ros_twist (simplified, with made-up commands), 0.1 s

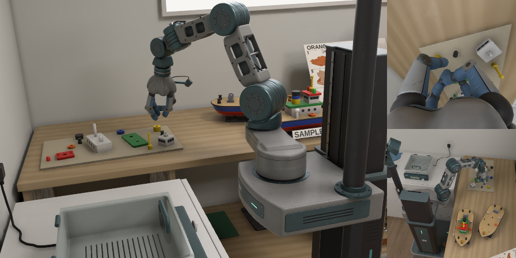R 306 -510 93, 8 -17 -98, 86 51 -2, 27, tips 0 -23 157, -12 0 128, 0 23 157, -14 0 154. Base. Camera 548 1013 557, -22 -92 -32, -97 25 -4

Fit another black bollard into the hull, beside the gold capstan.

twist: {linear: {x: -0.001, y: -0.003, z: -0.035}, angular: {x: 0.50, y: 0.22, z: 0.00}}
gripper: {position: 0.019}
thumb: {thumb_x: 0.000, thumb_y: 0.031, thumb_z: -0.020}
index: {index_x: -0.045, index_y: 0.000, index_z: -0.027}
middle: {middle_x: 0.000, middle_y: -0.060, middle_z: -0.030}
ring: {ring_x: 0.070, ring_y: 0.000, ring_z: -0.032}
cmd_vel: {linear: {x: 0.000, y: 0.000}, angular: {z: 0.00}}
